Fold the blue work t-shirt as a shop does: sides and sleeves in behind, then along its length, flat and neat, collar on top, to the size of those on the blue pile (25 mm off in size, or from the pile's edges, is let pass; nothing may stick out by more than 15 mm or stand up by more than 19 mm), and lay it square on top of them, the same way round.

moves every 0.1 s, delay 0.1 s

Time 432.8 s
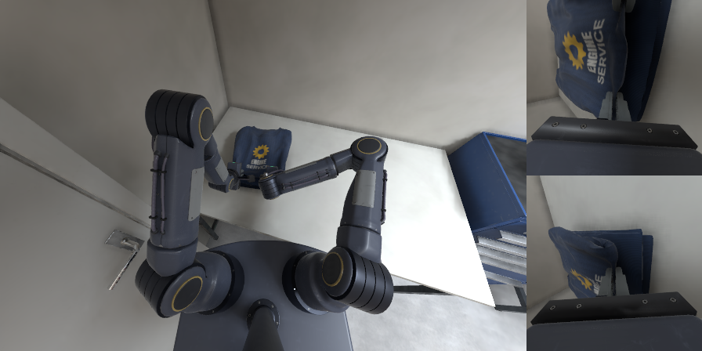C557 R509676361505575567490567426005e579606333 L475676366518574565490567427006e464556313 E500557

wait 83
R499501493500499499500 L499501493
R498502487 L498503487500501500500
R498502485499500499500 L498503485
R498502487499500499519 L498502487500500500517
R499502491 L499501491
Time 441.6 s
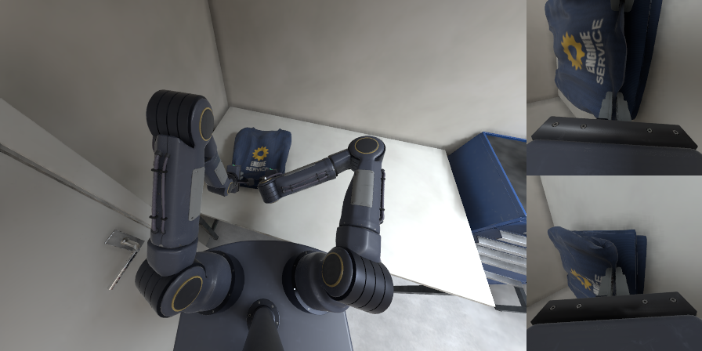C557 R509677357505574567492567426005e577606334 L474677362518574565489567427007e464556314 E500557

R499500494500500500520 L499499495500500500518
R499498490 L499497490
R498494482500500500508e496502501 L497495481499500500519
R499487474498500500500e496497500 L494488474497500500500
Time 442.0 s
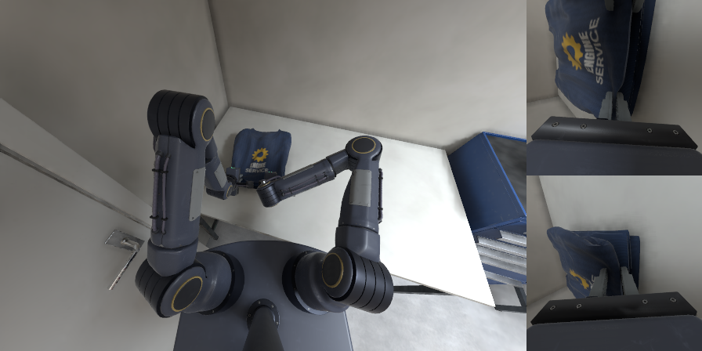C557 R508677354505574567492567426025e575606334 L474677359518574565489567427006e464556313 E500557

R501481471496500500500e500492499 L491481472496500501520
R504481479496500500500 L491481479497500501500
R505486487 L492485487497500500500
R507489493498501500500 L491487493497500500500
